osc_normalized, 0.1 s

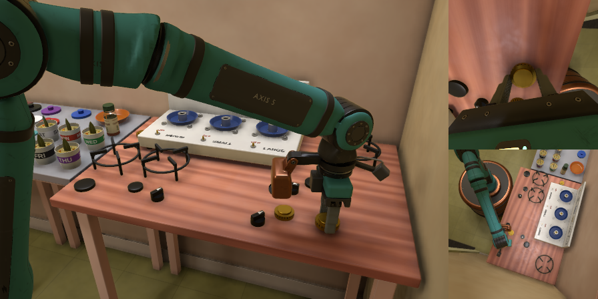R 638 -356 23, 0 1 -100, -82 -57 0, 50. Camera 45 -569 522, 67 56 -48, 63 -77 -2

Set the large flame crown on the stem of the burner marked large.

[0.066, 0.081, 0.053, 0.005, 0.003, -0.022, 0.27]
